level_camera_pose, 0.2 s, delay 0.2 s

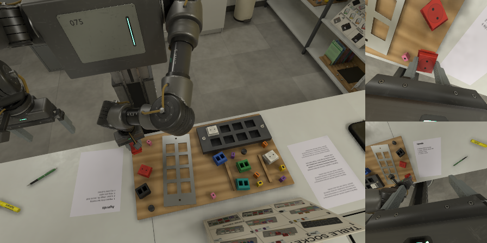R -402 506 302, 0 100 0, -98 0 -20, 110. L -252 839 425, 0 100 0, -92 0 -38, 39. Base. Camera 935, -4 84 55, 100 4 0
R400627326500600500402500480110 L437710356500600500408500462039 B500500500

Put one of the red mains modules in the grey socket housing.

R399627326 L455703361500600500419500441029
